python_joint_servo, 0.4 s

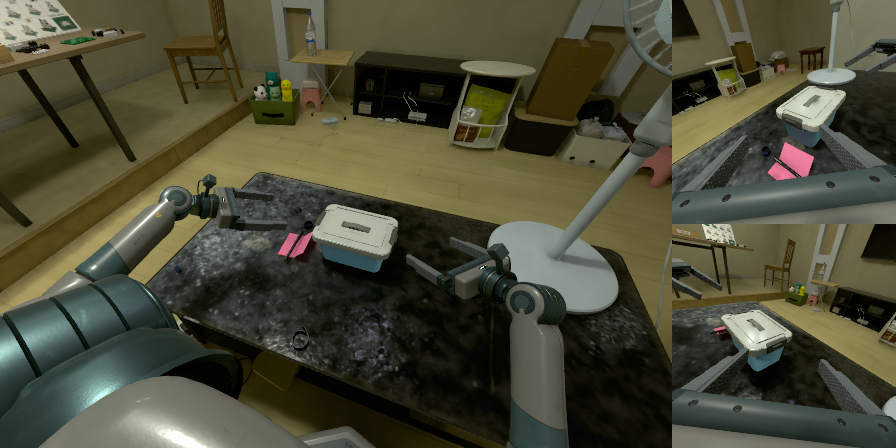R joints 22 -1 -23 103 42 -66 150, 643 114 191, 45 78 -42, 87 -50 0, 128. L joints -22 50 30 99 -75 52 -57, 525 554 191, 78 -46 -42, -51 -86 0, 128. Torso joints 445. Base. Head 35 44. Camera 119 49 744, 58 41 -70, 58 -82 0
right.servo_j([0.379, -0.015, -0.404, 1.802, 0.731, -1.156, 2.619])
right.gripper.move(0.128)
left.servo_j([-0.386, 0.876, 0.529, 1.730, -1.317, 0.905, -1.002])
left.gripper.move(0.128)
torso.move(0.445)
base.move(0.000, 0.000, 0.000)
head.move(0.614, 0.771)

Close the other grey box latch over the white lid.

right.servo_j([0.383, -0.009, -0.401, 1.809, 0.742, -1.167, 2.619])
left.servo_j([-0.396, 0.881, 0.541, 1.735, -1.314, 0.909, -0.996])
head.move(0.612, 0.771)
